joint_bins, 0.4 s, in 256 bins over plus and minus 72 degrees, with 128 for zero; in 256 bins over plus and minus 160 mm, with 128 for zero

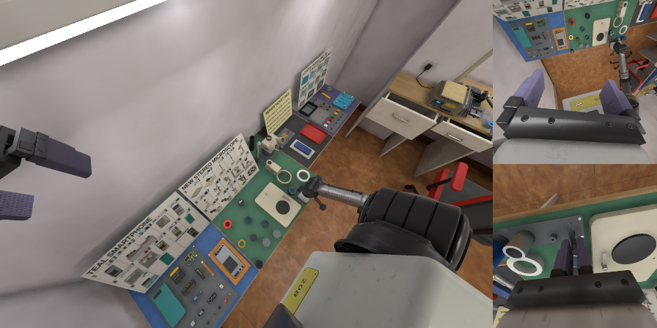R joints -35 37 -4 93 34 -55 4, 143 -451 55, 0 0 -100, -3 100 0, 10. L joints 106 31 -76 97 121 -100 58, 460 83 753, -16 -22 -96, -26 -93 26, 94. Torso joints 604. Base. Camera 203 -47 971, 31 -34 -89, -74 -68 0

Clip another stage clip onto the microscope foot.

140 122 119 138 122 107 138 1 128 128 128 128 128 128 128 255 128 128 128 128
